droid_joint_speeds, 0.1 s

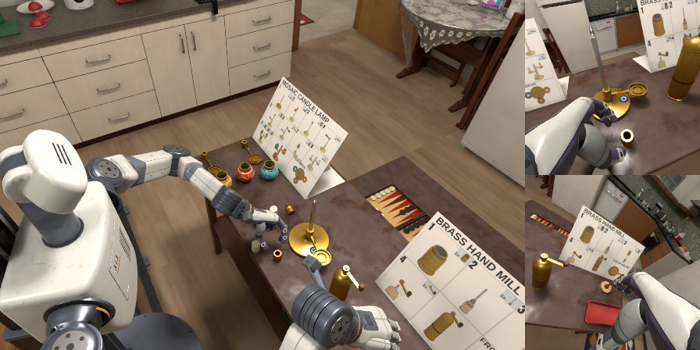R joints 78 48 -43 98 61 -99 34, 600 -291 311, 0 0 -100, 100 0 0, 96, tips 15 -12 123, 21 106 124, 4 106 125, -13 107 122, -28 104 102. L joints 44 45 -57 123 27 -75 92, 530 110 70, 14 -43 -89, -95 -30 -1, 43, tips 15 -18 124, 24 -76 126, 6 -76 125, -10 -41 66, -22 -39 60. Torso joints 584. Base. Camera 360 -503 1044, 15 68 -72, 98 -21 0

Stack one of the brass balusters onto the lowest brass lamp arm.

[0.00, 0.00, 0.00, 0.00, 0.00, 0.00, 0.00, 0.00, 0.000, 0.000, 0.000, 0.000, 0.000, 0.000, 0.000, 0.000, 0.000, 0.000, 0.000, 0.000, 0.000, 0.000, 0.000, -0.05, -0.17, -0.09, -0.20, -0.11, 0.04, -0.02, 0.56, 0.000, 0.000, 0.000, 0.000, 0.000, 0.000, 0.000, 0.000, 0.000, 0.000, 0.000, 0.000, 0.000, 0.000, 0.000, 0.000, 0.000, 0.000, 0.00]
